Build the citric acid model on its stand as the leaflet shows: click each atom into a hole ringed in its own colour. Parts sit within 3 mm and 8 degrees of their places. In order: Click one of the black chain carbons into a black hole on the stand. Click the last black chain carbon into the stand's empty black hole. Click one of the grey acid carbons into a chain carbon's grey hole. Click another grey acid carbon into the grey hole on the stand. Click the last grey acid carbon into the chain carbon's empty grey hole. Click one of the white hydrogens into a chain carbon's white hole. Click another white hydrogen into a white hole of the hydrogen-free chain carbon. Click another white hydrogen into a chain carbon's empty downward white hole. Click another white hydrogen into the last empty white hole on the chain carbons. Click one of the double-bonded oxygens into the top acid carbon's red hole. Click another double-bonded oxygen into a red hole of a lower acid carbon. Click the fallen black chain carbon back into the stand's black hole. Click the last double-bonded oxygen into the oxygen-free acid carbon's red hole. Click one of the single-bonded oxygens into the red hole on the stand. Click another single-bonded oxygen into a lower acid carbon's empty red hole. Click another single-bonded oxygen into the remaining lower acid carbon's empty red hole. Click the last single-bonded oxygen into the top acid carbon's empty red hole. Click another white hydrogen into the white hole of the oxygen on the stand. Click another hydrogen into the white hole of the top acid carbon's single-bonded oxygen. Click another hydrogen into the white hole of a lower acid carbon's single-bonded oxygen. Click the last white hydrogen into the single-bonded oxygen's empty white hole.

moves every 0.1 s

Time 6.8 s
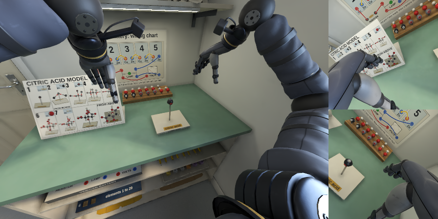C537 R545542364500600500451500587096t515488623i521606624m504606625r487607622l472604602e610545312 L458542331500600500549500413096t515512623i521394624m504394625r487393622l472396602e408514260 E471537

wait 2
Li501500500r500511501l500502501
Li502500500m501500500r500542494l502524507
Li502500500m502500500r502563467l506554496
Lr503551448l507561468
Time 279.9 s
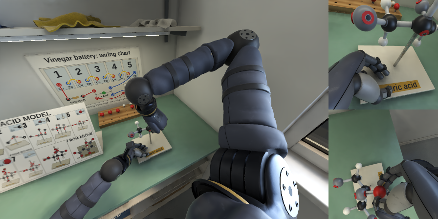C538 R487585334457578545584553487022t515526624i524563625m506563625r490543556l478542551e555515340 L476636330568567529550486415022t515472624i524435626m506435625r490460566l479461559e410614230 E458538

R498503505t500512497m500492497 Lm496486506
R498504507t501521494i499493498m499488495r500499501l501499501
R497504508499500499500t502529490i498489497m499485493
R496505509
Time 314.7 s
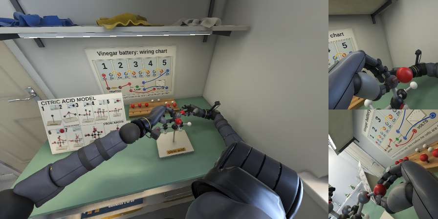C538 R533611382417493444445485582019t513531623i524565625m505565625r490543556l478542551e585610311 L511590347564566538478564426007t516464624i525441626m506443626r490460565l479461558e414580259 E458538

R491499490t506534485i497481494m501481492 L506513504r500499498
R489499489 L506513505
Ri497480493
R490499489
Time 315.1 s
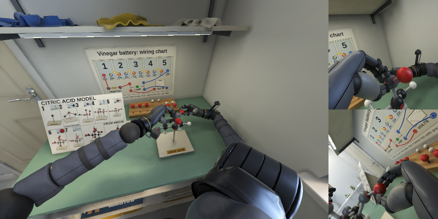C538 R532610382417493444446485583019t514534623i525568626m507568626r490543556l478542551e585610311 L511590348564566538478564426006t516464624i525441625m506445625r490459563l479460557e414580260 E458538

hold
L506513505499499501500
hold
R493501490 L506512504
R495501492 L505510503
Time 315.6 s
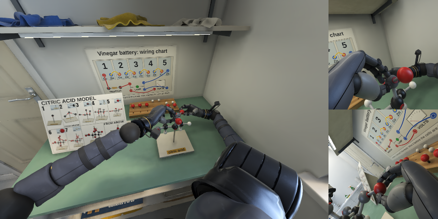C538 R532610382417493445446485583019t514535623i525569626m507568626r490543556l478542551e585611310 L511590348565566538478563426006t517464624i525441626m506446625r490459563l479460557e414580260 E458538

R496501495500498500500 L503507502
R497499497 L503504501500500500500
R499500499500499500500 L501501500
R501500501500500500500 L500499500
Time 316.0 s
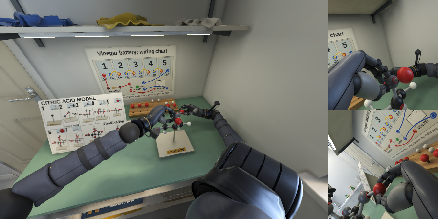C538 R532610382417493444446486583019t514533623i525567626m507567626r490543556l478542551e585610311 L510590347565566538478563426005t516464624i525441626m506446625r490459563l479460557e413579259 E458538

R502500503 L499497499500500500500
Rt506533484i496481494 L498497499
L499498500
hold
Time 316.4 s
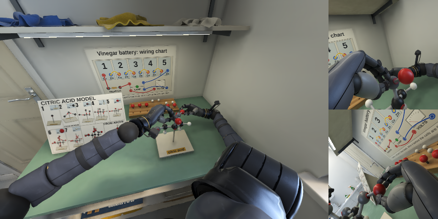C538 R532610383417493445446486583019t513533623i525566626m507566626r490543556l478542551e584610311 L510589347565566538478563426000t515459623i524445624m506447624r490459563l479460557e412579259 E458538

Lt500504502i500498501m501497501r500500502l500501503
Lt499505502
Lt499506502l500500502
R501500502t505526489i497484495m498483493r500500499 Lt500502500r500500502
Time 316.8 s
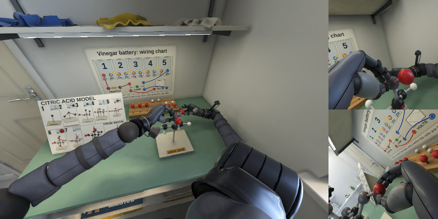C538 R532610383417493444446485583019t513533623i525566626m507566626r490543556l478542551e584610311 L510589347565566538478563426003t515462624i523444625m506445625r490459565l479461560e412579259 E458538

R502501503t505521492i497488496m498486494 Lt500499500m500499500
R503501504t504517494i497490497m499488495 Lt500499500
R504501505t504514495i498491497m500490496 Ll500501500
R504501505t503512497i498492498m500492497
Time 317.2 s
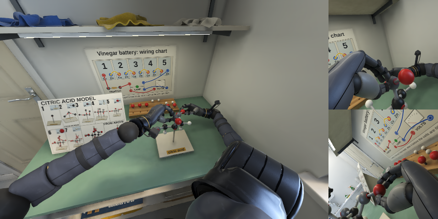C538 R534611384417493444446485583020t514531624i524566626m506565626r490543556l478542551e583609314 L510589347565566538478563426004t515463625i523444625m507444625r490459566l479461560e412579259 E458538

R504501505t503511497i499494498m500493498
R503501503t502510497m500494498
Rt502510497i499496499
Rt500502500i499498500m500497499
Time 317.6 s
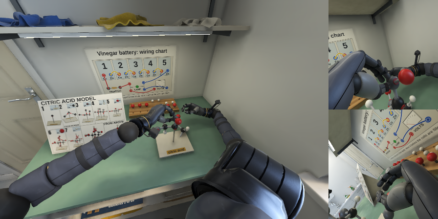C538 R535611386417493444446485583006t516540621i523561624m506560624r490543556l478542551e582608315 L510589347565566538478563426004t515463625i523444625m507443625r490459566l478461560e412579259 E458538

Rt500499501
Rt499495503i501498501m500498502r500497510l501497509
Rt499497503
Rt499499502i501498501m500497501 L500500499
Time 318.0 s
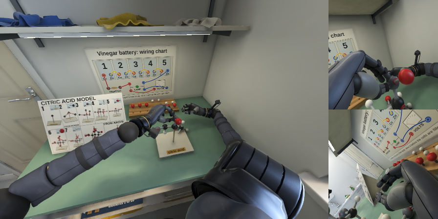C538 R535611386417493445446486583008t515536624i524559625m506558625r490540563l479539557e582608315 L510589347565566538478563426004t515463625i523444625m507443625r490459566l478461560e412579259 E458538

R500500500t500503500i500495500m500495500r500500503 L501498497
Rt500505500i500495500m500495500 L502497496500500501500
Rt500505500i500494500m500495500
Rt500504500i500495500
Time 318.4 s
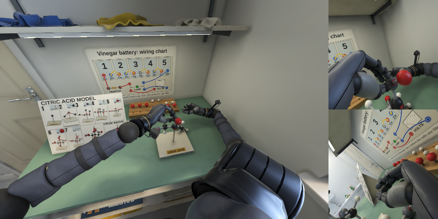C538 R535611386417493445446486583000t515540624i524554626m506552626r490540566l479539560e582608316 L510588346564567538477563426004t515463625i523444625m507443625r490459566l478461560e412579259 E458538

Rt500502499i499498499m500498499
Rt500507497i499496498m500496498r500500498l500501498
Rt501509497i499496498m500495498r500500497l501500497
Rt500504499i500498500m500498499r500500497l501500497
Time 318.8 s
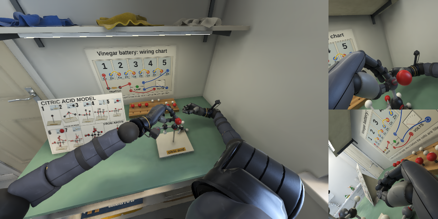C538 R535611386417493445446486583000t515542624i524551625m507550625r490540564l479539558e582608315 L510588346564567538477563426004t515463625i523444625m507443625r490459566l478461560e412579259 E458538

Rr500500498
R501500500499500497500t500501500i500501501m500501500l500501499
R502500501498500493500t500490501i501511501m500512501r500500501l500500501
R503500502498500487500t500479500i501521500m500522500r500500502l500500503
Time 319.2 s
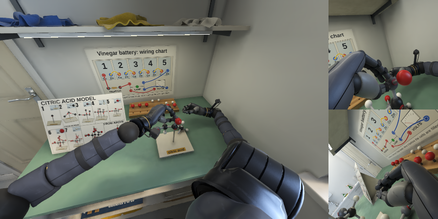C538 R535612386417496445445490583000t515540624i524554626m507553625r490540563l479539556e584607315 L510588346564567538477563426004t515463625i523444625m507443625r490459566l478461560e412579259 E458538

R503500501497500482500t500477500i500518499m500523500l500500503
R503501500495500478500i499516499r500500502l500500502
R503501498494500475500r500500502
R502501496495501473500
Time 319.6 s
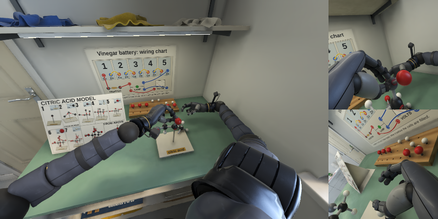C538 R537613386419519444445513583043t515518624i524575625m507576626r490540565l479539559e593598315 L510588346564567538477563426004t515463625i523444625m507443625r490459566l478461560e412579259 E458538

R501502494495503472500
R500503491495506473500
R500504489495508474500
R499506487496511475500
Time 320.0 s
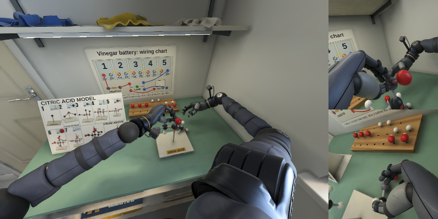C538 R538616383428546448463538584045t515517624i524577625m507576626r490540566l479539560e604585311 L510588346564567538477563426004t515463625i523444625m507443625r490459566l478461560e412579259 E458538

R499508485497514477500
R499509485499516482500
R498510487500517486500
R498509489501516489500
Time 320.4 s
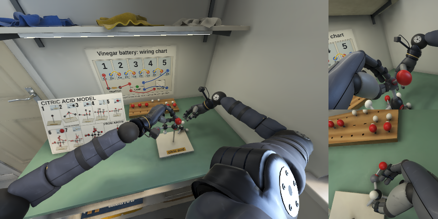C538 R537620378434565462495547588045t515517624i524577625m507576626r490540566l479539560e610581303 L510588346564567538477563426004t515463625i523444625m507443625r490459566l478461560e412579259 E458538

R497508491501514492500e504506487
R497507494501511495500e501510490
R498506496501508497500e501506493
R499504498501505498500
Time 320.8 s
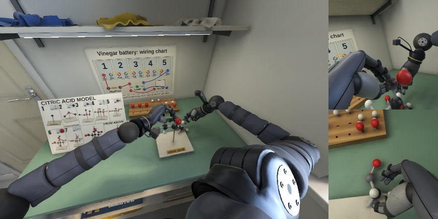C538 R536623375434571475515544588045t515517624i524577625m507576626r490540566l479539560e611583299 L510588346564567538477563426004t515463625i523444625m507443625r490459566l478461560e412578259 E458538

hold
hold
R499501499
R496509498
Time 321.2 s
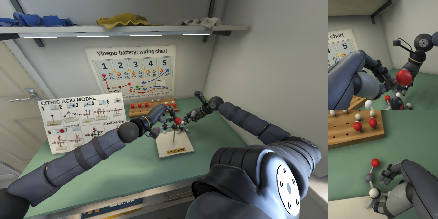C538 R536624375434572477516544588045t515517624i524577625m507576626r490540566l479539560e611583299 L510588346564567538477563426004t515463625i523444625m507443625r490459566l478461560e412578259 E458538

R492517497500500501500
R491518497
R492517497
R493515497
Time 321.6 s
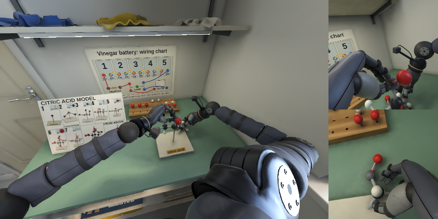C538 R533631374434571476516544588045t515517624i524577625m507576626r490540566l479539560e611584299 L510588346564567538477563426004t515463625i523444625m507443625r490459566l478461560e412578259 E458538

R494513498500501500500
R496508499
hold
hold
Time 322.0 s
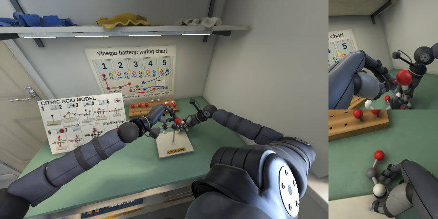C538 R531635373434571477517544588045t515517624i524577625m507576626r490540566l479539560e610585300 L510588346564567538477563426004t515463625i523444625m507443625r490459566l478461560e412579259 E458538

Rt500505500i500496500m500495500
Rt500506500i500495500
Ri500495500m500494500
Rt500504500i500495500m500494500
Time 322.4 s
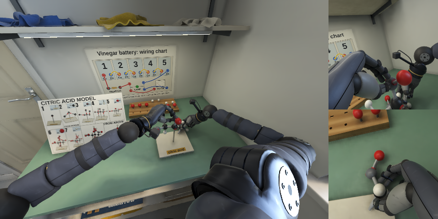C538 R531635373434571477517544588033t515523624i524571625m507571626r490540566l479539560e610585300 L510588346564567538477563426004t515463625i523444625m507443625r490459566l478461560e412579259 E458538

Rt500504500i500495500m500494500
Rt500504500i500495500m500494500
Rt500504500i500495500m500497500
Rt500499500i500495500m500500499
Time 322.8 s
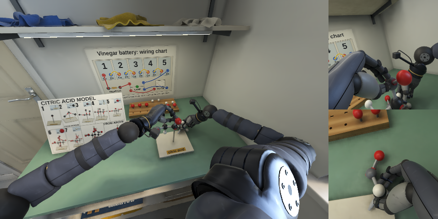C538 R531635373434571477517544588027t515525625i524566626m507566626r490540566l479539560e610585300 L510588346564567538477563426004t515463625i523444625m507443625r490459566l478461560e412579259 E458538

Rt500502500i500499500m500497499
Rt501511498i499496499m499493498r500500499l500500499
Rt502521495i499493498m499490497r500500497l500500497
Rt502525492i498490497m499488496l501500497
Rm500489495r500500497
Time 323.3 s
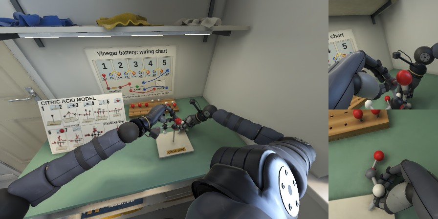C538 R531635373434571477517544588024t515526625i524565626m506565626r490540564l479539558e610585300 L510588346564567538477563426004t515463625i523444625m507443625r490459566l478461560e412578259 E458538

Rt502524492i498488496m500487495r500500497l501501497
Rr500500497
Rr500500497l500500498
Rr500500497l500500498
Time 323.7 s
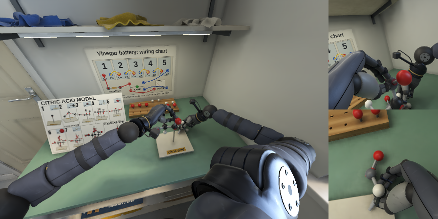C538 R531635373434571477517544588024t515526624i524565625m507565626r490540560l479540554e610585300 L510588346564567538477563426004t515463625i523444625m507443625r490459566l478461560e412579259 E458538

R500499500
R500493500
R500487500r500501498l500501499
R500484500
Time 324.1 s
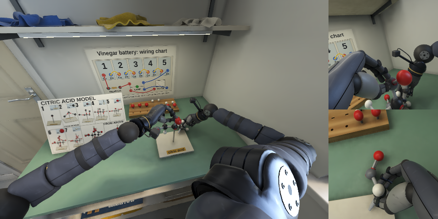C538 R531632373434571477517544588024t515527624i524565625m507565626r491540558l479540553e610585300 L510588346564567538477563426004t515463625i523444625m507443625r490459566l478461560e412578259 E458538

R500484499e502495500
R500483499r499501499l500501499
R500485500
R499491500
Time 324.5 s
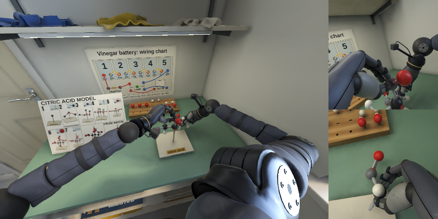C538 R531626373434571477517544588024t515527624i524565625m507565626r490541557l478541551e611583300 L510588346564567538477563426004t515463625i523444625m507443625r490459566l478461560e412579259 E458538

Rr500502499
hold
hold
R498495503498499504500
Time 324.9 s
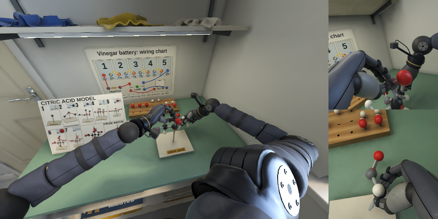C538 R531625373433571477516545588024t515527624i524565625m507565626r490543556l478542551e611583300 L510588346564567538477563426004t515463625i523444625m507443625r490459566l478461560e412579259 E458538

R496491507496497508500
R493490513495496514500
R490492516494496519500
R491494515496498524500
